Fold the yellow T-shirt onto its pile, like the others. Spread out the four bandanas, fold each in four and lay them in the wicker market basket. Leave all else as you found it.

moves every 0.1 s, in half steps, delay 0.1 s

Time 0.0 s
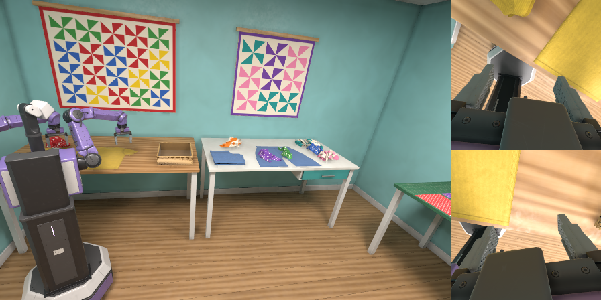C523 R314675653500600500583500556094e274603581 L215672614500600500583500556094e167624545

hold
R500496500 L500496500
R500486500e500486500 L500484500e500486500
R500470500e500470500 L500470500e500470500
R500452500e500454500 L500452500e500454500
R500440498e501448498 L500440498e502446500
R500438500e501446498 L500438498e503444497
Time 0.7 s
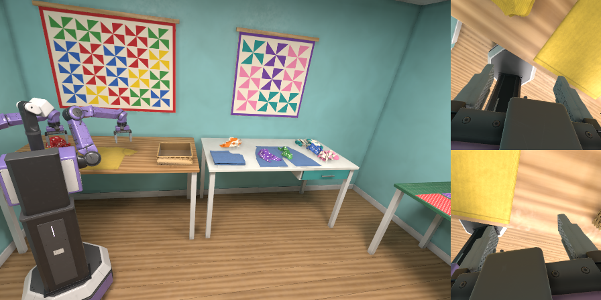C523 R314670653500600500583500556094e274599581 L215668614500600500583500556094e167620545

R500444500e501448498 L500444500e502446500
R500448500e500450500 L500450500e500450500
R500452500e500450500 L500452500e500450500
R500452500e500450500 L500452500e500450500
R500450498e500450500 L500450500e500450500
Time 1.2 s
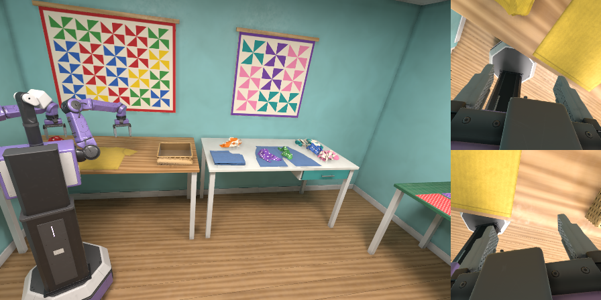C523 R314658654500600500583500556094e274588581 L215655614500600500583500556094e168608545

R500448498e500450500 L500448500e500450500
R500448500e500450500 L500448500e500450500
R500450500e500450500 L500452500e500450500
R500456500e499450502 L500456500e498452500
R500468500e497454505 L500468500e494458501
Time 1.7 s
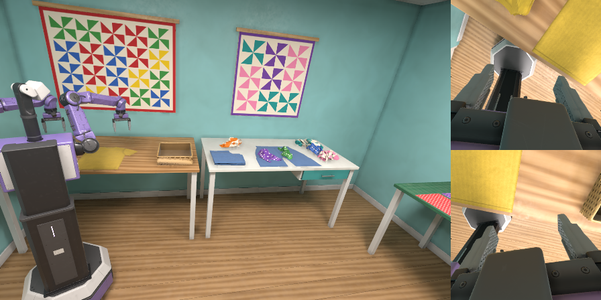C523 R314645653500600500583500556094e274574581 L215643614500600500583500556094e168595545

R500482500 L500482500
hold
hold
hold
hold
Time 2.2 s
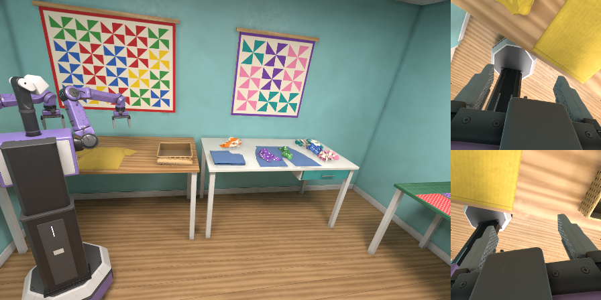C523 R314642653500600500583500556094e274571581 L215640614500600500583500556094e167592545

L500498498
hold
B500500496
B500500488
B500500479
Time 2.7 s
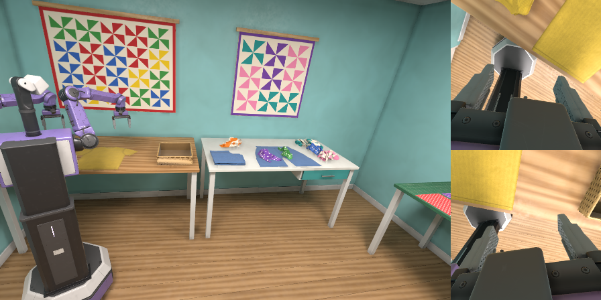C523 R315642653500600500583500555094e275571581 L216640614500600500584500555094e168592546

R504500499 B500500470
L504500501 B500500462
B500500454
B500500447
R501500498 B500500440
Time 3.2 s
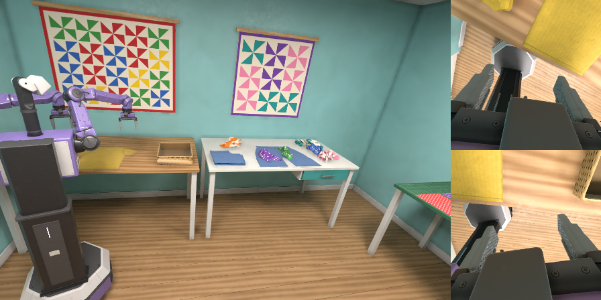C523 R334642643500600500590500543094e284571578 L231640619500600500591500542094e173592559

L502498500 B500500434
B500500428
R502500500 B500500424
B500500420
B500500417
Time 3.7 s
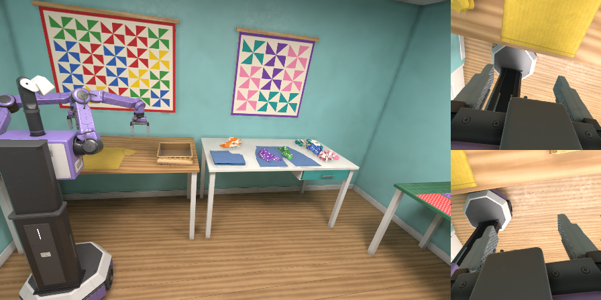C523 R364642620500600500598500518094e299571570 L258640623500600500598500518094e187592580

R501498498 B500500414
B500500413
B500500413
B500500413
B500500414
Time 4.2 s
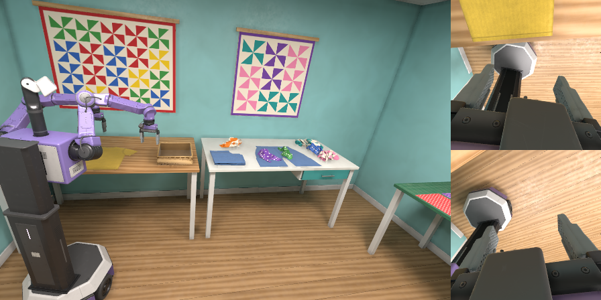C523 R389642586500600500600500490094e310571558 L288640619500600500599500490094e204592596

B500500416
B500500420
R498500500 B500500424
B500500429
B500500435
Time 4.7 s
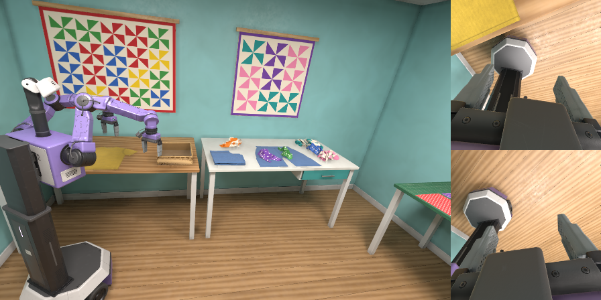C523 R404642543500600500592500460094e321571538 L318640605500600500591500459094e234592610

B500500441
B500500448
R499498502 L498500500 B500500455
B500500463
B500500471
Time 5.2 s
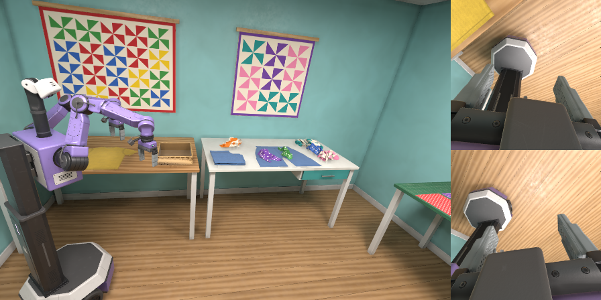C523 R406642518500600500583500445094e324571529 L332640594500600500583500445094e249592612

L499500502 B500500480
R499500502 B500500489
R499500504 L497500503 B503500497
B513500500
R501500504 B528500501
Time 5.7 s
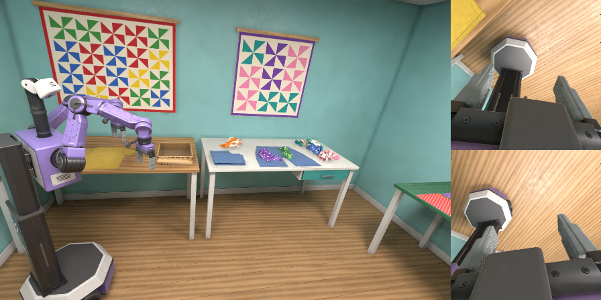C523 R406642511500600500580500441094e325571525 L336640591500600500580500441094e255592613

B544500501
B554500502
B560500502
B559500501
B553500501
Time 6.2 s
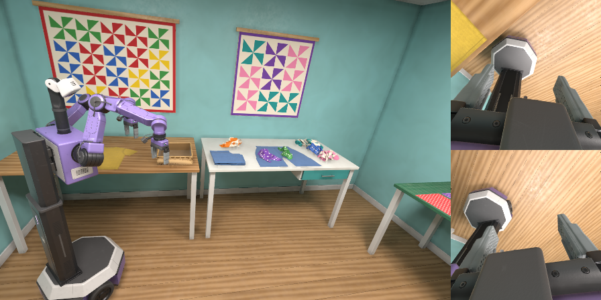C523 R421643533500600500581500441094e338571543 L351640612500600500581500441094e268592631

B542500501
B529500501
hold
B502500506
B499500516
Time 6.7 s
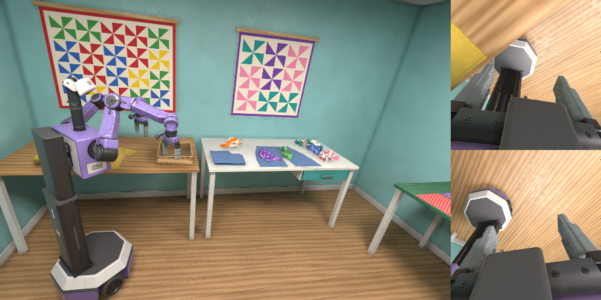C523 R431643547500600499581500441094e349571559 L360640626500600499581500441094e279592647

B500500529
R500500506 B500500541
B500500552
R500500506 L500500506 B500500561
L496498499 B500500568
